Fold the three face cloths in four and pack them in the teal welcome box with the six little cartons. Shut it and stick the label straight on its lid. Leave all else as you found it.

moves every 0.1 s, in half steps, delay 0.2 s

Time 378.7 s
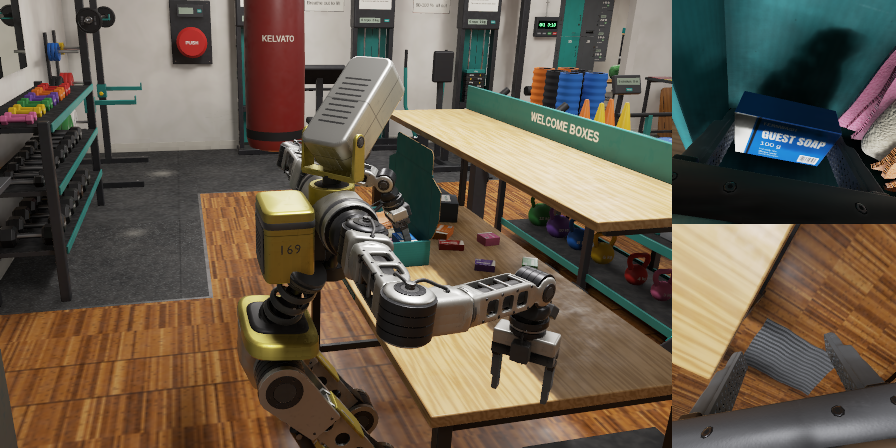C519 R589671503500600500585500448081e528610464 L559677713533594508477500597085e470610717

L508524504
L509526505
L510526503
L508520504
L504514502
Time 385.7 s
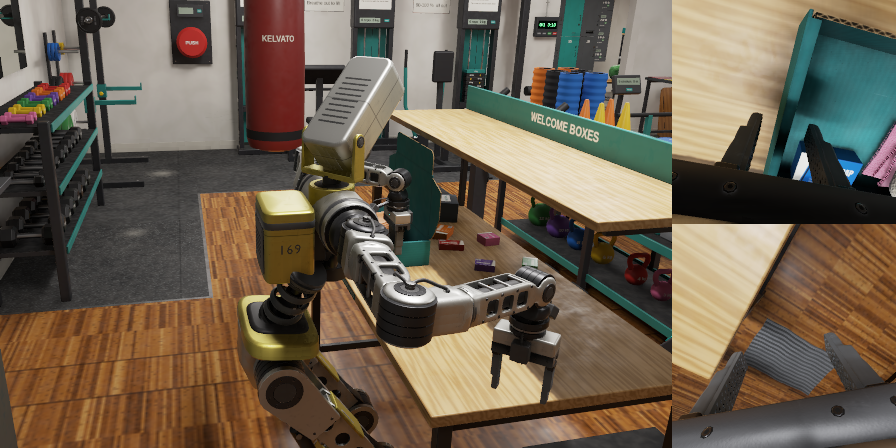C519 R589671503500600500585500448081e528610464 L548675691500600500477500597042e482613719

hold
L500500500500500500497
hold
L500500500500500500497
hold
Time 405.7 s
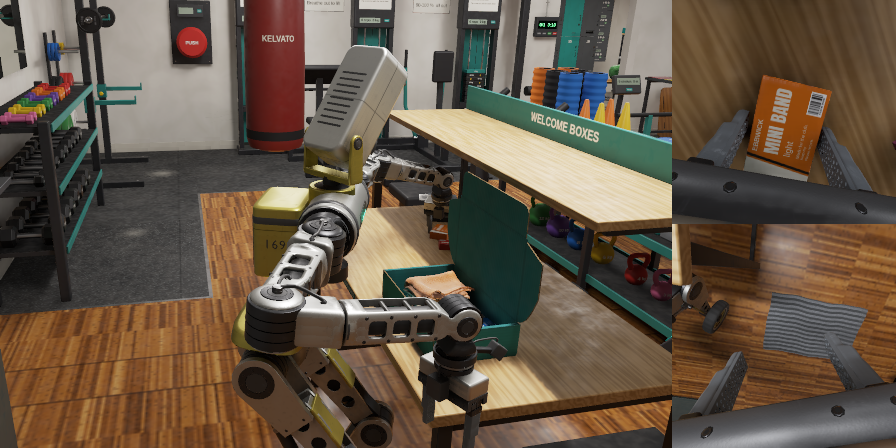C519 R550671472500600500560500420081e479610458 L596687762510597522591500458068e532615713

hold
L500500500500500500497
hold
L500500500500500500497
hold
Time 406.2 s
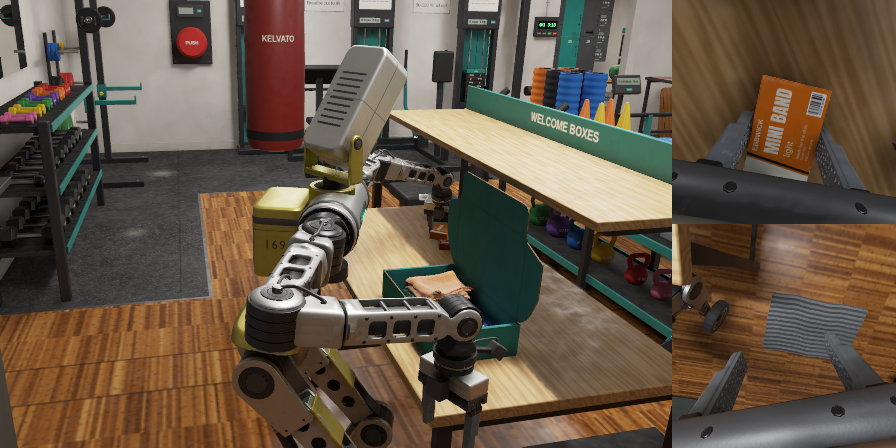C519 R550671472500600500560500420081e479610458 L596687762510597522591500458062e532615713

L500500500500500500497
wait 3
L500486497
L498472496
L494458492
L491454489
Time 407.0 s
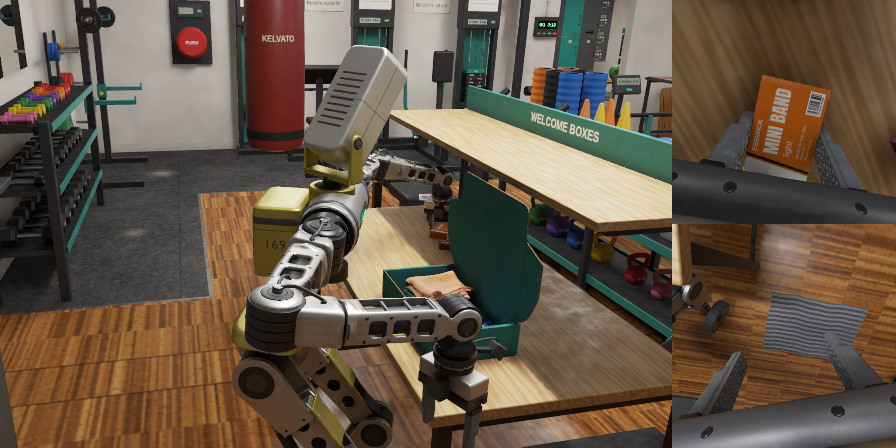C519 R550671472500600500560500420081e479610458 L596685762510597522591500458059e531614713

L488460483500498500500
L485470478500496500500
L479478467500492500500
L474484455500488500500
L466490443500486500500e446492507
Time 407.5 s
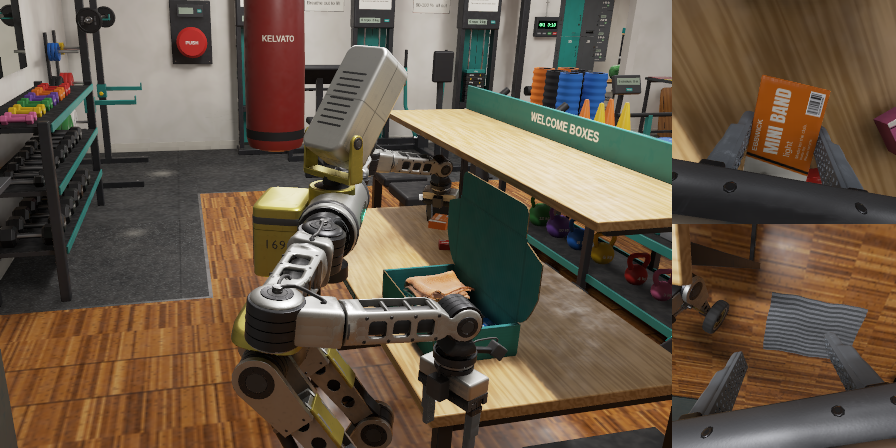C519 R550671472500600500560500420081e479610458 L593675758510597522591500460059e524611715

L460492432500486500500e442494506
L454492420499488501500e441492501
L451492412497488500500e443486498
L450494405499486501500e448488497
L450494399499486501500e455492495
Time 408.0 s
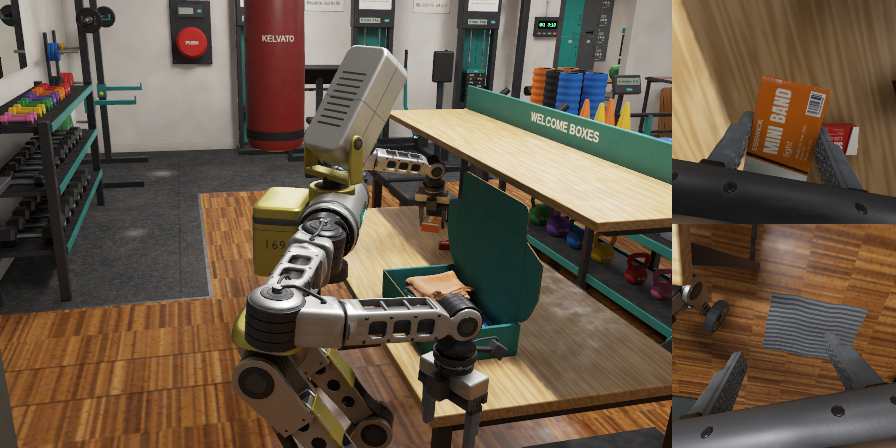C519 R550671472500600500560500420081e479610458 L583672740507597524596500471059e510608716

L455494396500486500500e466492495
L459494398500486500500e479496496
L464492402499486501500e487500499
L471490406497486500500
L480486409499484501500
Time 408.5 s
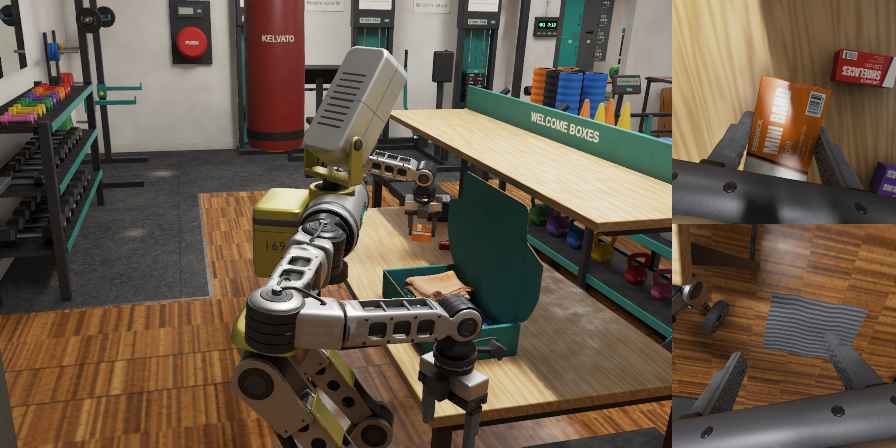C519 R550671472500600500560500420081e479611458 L571670713504597525599500483059e499606715

L485480411499482501500
L487474413499480501500
L487470413499480501500
L488466414499482501500
L491466414499482501500
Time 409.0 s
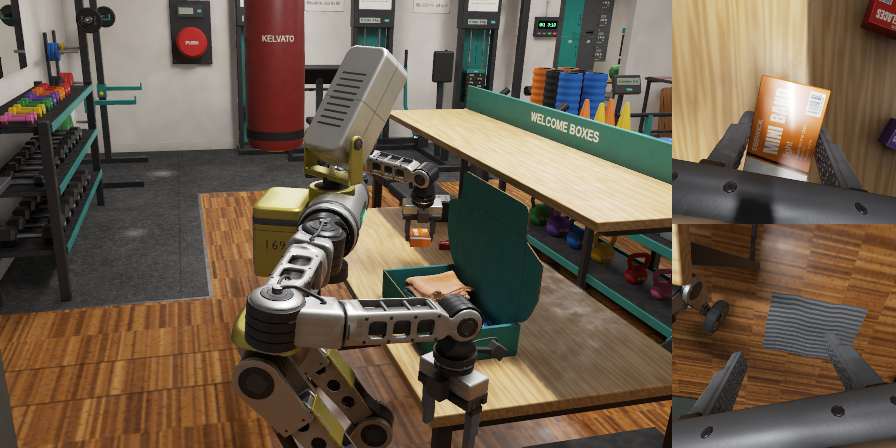C519 R550671472500600500560500420081e479610458 L565665689500597525600500499059e503607715

L492468412500480500500
L492472412500480500500
L494480411499480499500
L497488411497482500500
L499494411499488501500e612506458
